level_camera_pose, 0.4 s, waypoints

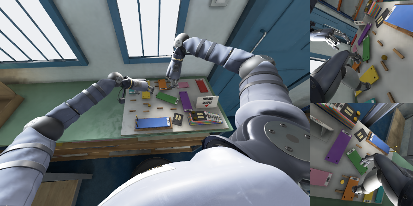R 116 455 500, -7 91 40, -15 39 -91, 73, tips 15 2 125, 24 91 126, 6 91 126, -10 40 66, -21 39 60. L -66 515 446, 10 91 40, -99 12 -3, 72, tips 15 -3 125, 24 -90 126, 6 -90 126, -10 -40 66, -21 -39 60. Base. Head -23 55. Camera 598, 0 82 58, 100 0 0
R529614375493591540485539409073t500500500i500500500m500500500r500500500l500500500 L484629362510591540401512497072t500500500i500500500m500500500r500500500l500500500 B500500500 E500500

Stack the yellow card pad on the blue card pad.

Rr500500499l500500499 L485643366500600501400500494074t500501500i500499500m500499500
